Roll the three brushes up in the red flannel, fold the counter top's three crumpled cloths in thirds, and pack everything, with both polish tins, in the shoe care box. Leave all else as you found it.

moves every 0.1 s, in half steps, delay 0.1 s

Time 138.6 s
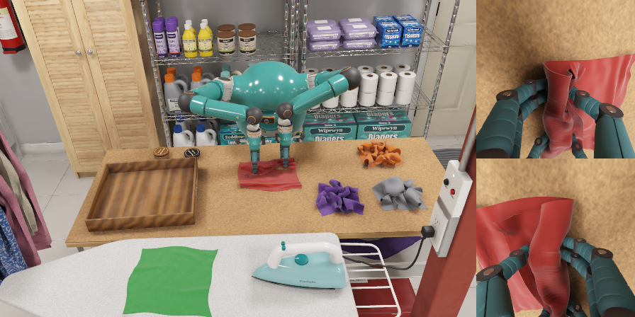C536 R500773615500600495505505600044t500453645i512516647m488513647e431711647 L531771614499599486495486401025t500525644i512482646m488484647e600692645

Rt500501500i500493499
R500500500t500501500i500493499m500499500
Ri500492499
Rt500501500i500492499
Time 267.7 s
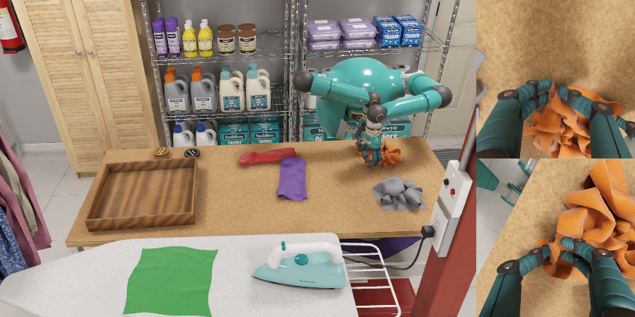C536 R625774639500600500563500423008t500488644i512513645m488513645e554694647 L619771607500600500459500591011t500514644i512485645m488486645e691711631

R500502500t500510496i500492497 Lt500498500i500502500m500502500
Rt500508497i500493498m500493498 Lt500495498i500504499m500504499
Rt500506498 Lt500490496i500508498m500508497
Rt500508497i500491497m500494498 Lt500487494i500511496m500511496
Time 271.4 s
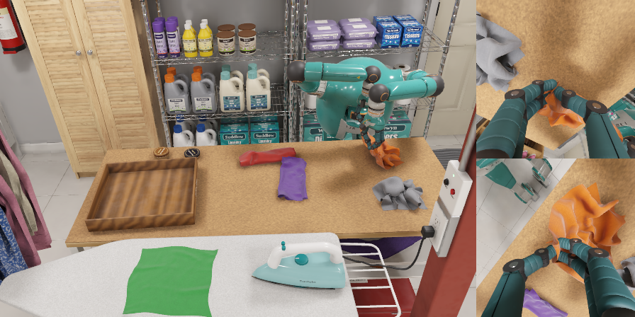C536 R622746642500600500570501428000t500495642i512510645m488507644e548686654 L616746601500600500444500583000t500504642i512494644m488493645e682700635

R509448504498494492500e493498506 L511448494500494508500
R513438503498494490500e494502501 L515438493502494508500
R513442501498494490500 L514444491502494508500
R513444501498494490500 L514444491502494510500
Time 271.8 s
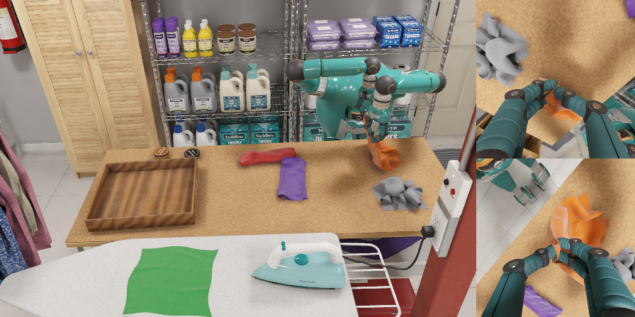C536 R625732643507600499573494432000t500495642i512510645m488507644e547685655 L619732599493600501440495580000t500505642i512494644m488493645e684696637

R515446503498494492500 L517444492502494510500
R515446503498494492500 L515444495502494508500
R515446501500494490500 L515446495502494508500
R515448501500496490500 L517450494502494508500
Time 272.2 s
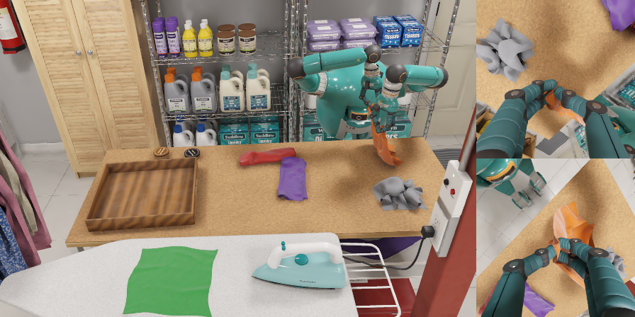C536 R628720643514599499575488435000t500495642i512510645m488507644e548683657 L622720598486599502437490577000t500505642i512494644m488493645e685692639

R516450501498496490500 L519450494500494510500
R516450501496494493500 L520450496502494510500m500514493
R516450501498494492500 L520450496502494508500
R518452500498494490500 L520452496502496508500
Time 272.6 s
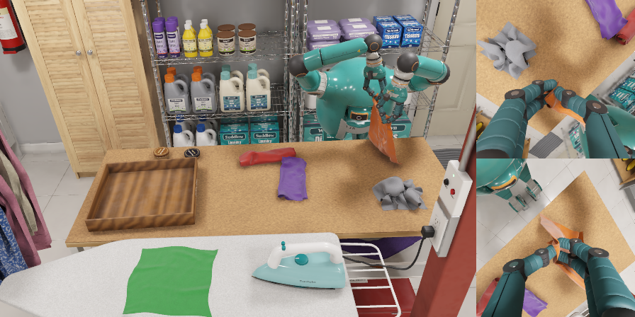C536 R632709643521598498577482438000t500495642i512510645m488507644e550680658 L627709597479598502435485574000t500505642i512494644m488493645e687688641

R518454500498494490500e518496496 L522452495502496510500
R518454500498494492500e519498494 L523454495502494510500
R518458498498496492500e516494499 L522458495502494508500
R512474500499498494500 L512476500501496504500
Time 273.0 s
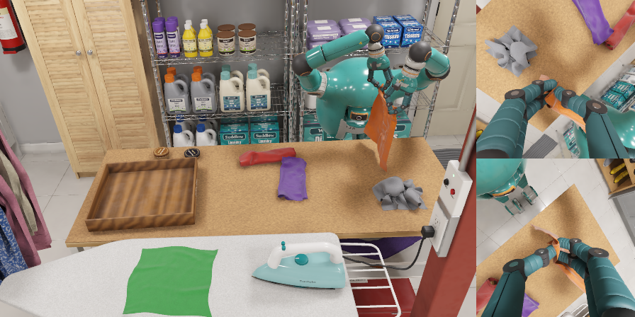C536 R636700643526596498578477442000t500495642i512509645m488507644e554679657 L631700596473596503433479572000t500505642i512494644m488493645e687685643

L502492502
hold
L500500498
hold
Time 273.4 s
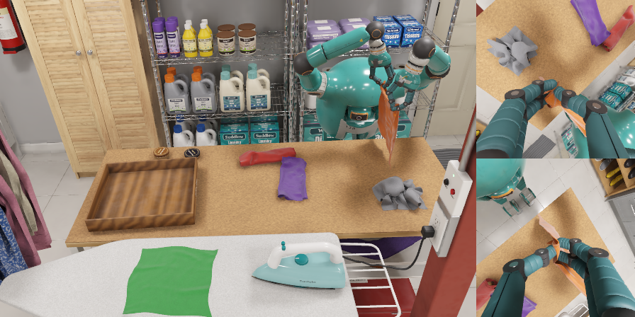C536 R636699643527596497578476442000t500495642i512509645m488507644e555679657 L631699597473596503433479571000t500505642i512494644m488493645e687684643

hold
hold
hold
hold
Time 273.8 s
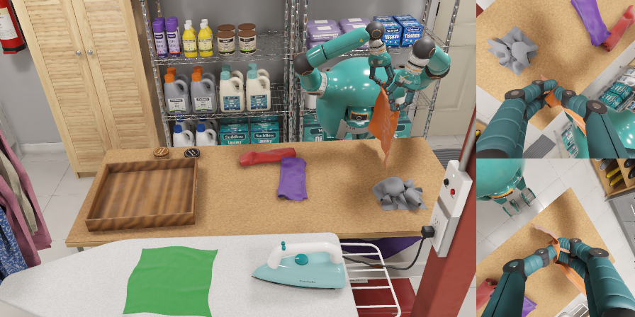C536 R636699643527596497578476442000t500495642i512509645m488507644e555679657 L631699597473596503433479571000t500505642i512494644m488493645e687684643

R498500500
hold
hold
hold
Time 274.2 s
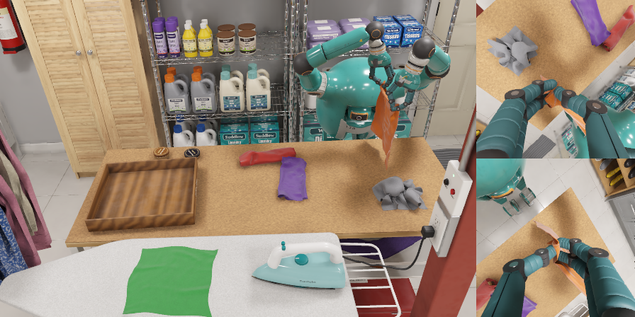C536 R636699643527596497578476442000t500495642i512509645m488507644e554679657 L631699597473596503433479571000t500505642i512494644m488493645e687684643

hold
hold
hold
hold
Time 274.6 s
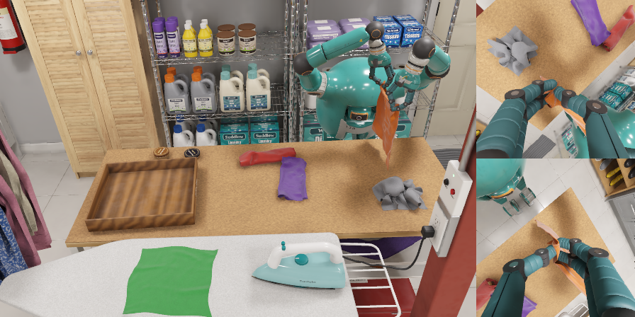C536 R636699643527596497578476442000t500495642i512509645m488507644e554679657 L631699597473596503433479571000t500505642i512494644m488493645e687684643

hold
hold
hold
hold
